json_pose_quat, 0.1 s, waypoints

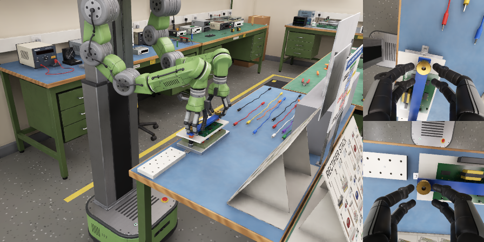R 450 -59 905, 0 0 -100, -11 99 0, 36, tips 18 -26 147, 18 26 147, -18 25 146, -18 -25 146. L 435 143 904, 0 0 -100, 99 16 0, 36, tips 19 26 147, 18 -26 146, -18 -25 146, -18 25 146. Base. Camera 1042 -1012 1472, -52 74 -43, 81 58 3
{"right": {"position": [0.450, -0.059, 0.905], "rotation": [0.001, 0.053, -0.999, 0.001], "gripper": 0.036, "thumb": [0.018, -0.026, 0.147], "index": [0.018, 0.026, 0.147], "middle": [-0.018, 0.025, 0.146], "ring": [-0.018, -0.025, 0.146]}, "left": {"position": [0.435, 0.143, 0.904], "rotation": [0.000, -0.648, -0.761, 0.002], "gripper": 0.036, "thumb": [0.019, 0.026, 0.147], "index": [0.018, -0.026, 0.146], "middle": [-0.018, -0.025, 0.146], "ring": [-0.018, 0.025, 0.146]}, "base": [0.000, 0.000, 0.000]}

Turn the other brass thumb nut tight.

{"right": {"position": [0.447, -0.055, 0.905], "rotation": [0.002, 0.200, -0.980, -0.003], "thumb": [0.018, -0.026, 0.146]}, "left": {"position": [0.440, 0.144, 0.904], "rotation": [0.001, -0.522, -0.853, 0.002], "index": [0.018, -0.027, 0.146], "middle": [-0.018, -0.026, 0.146]}}
